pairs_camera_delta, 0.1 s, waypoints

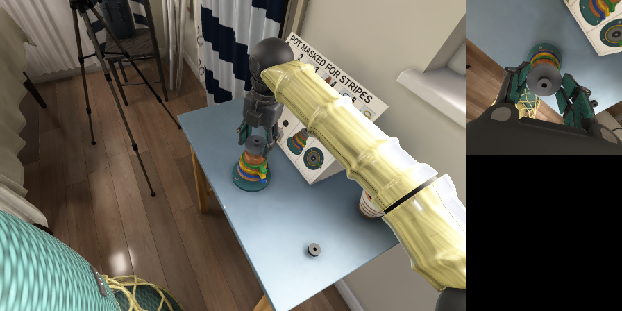R 63 -37 666, -5 63 77, 83 46 -33, 60. Camera 1413, 4 -62 -78

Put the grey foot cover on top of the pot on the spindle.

position x=+0 y=+5 z=+6 rotation rx=+0.1 ry=+0.1 rz=+0.2 grip=-10
